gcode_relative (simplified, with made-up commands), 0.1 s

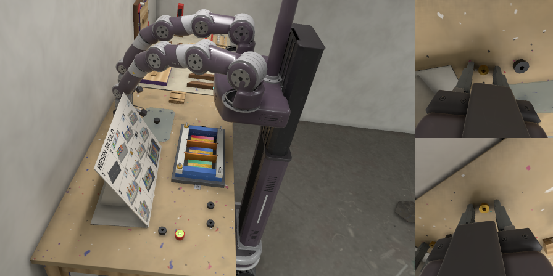R 561 -231 12, 0 0 -100, -32 -95 0, 44. L 518 -21 13, 0 -1 -100, -32 -95 1, 44. Base. Camera 199 1096 922, -3 -78 -62, -99 -4 11

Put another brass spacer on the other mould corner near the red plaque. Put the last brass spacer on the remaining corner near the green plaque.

T1 G91 G1 X0.0 Y0.1 Z-0.5 A0.1 B0.1 C0.0 S4.4
T2 G91 G1 X0.4 Y0.0 Z-0.3 A0.0 B0.0 C0.0 S3.6
